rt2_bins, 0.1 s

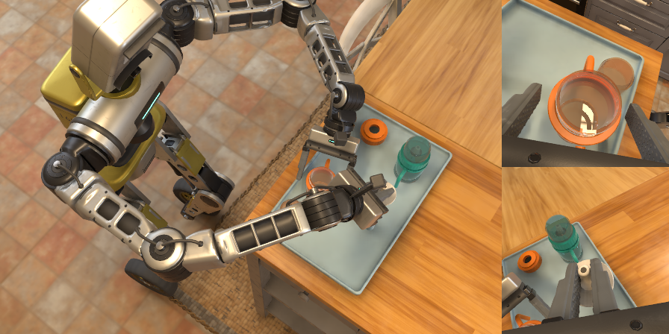R 640 41 232, 39 70 -59, 87 -49 0, 13. L 499 68 78, 6 -74 -67, -100 -9 0, 94. Base. Camera 658 -483 1334, -23 37 -90, 89 45 -5

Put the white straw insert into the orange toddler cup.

0 128 128 128 128 128 128 254 128 129 137 129 129 129 37 128 128 128
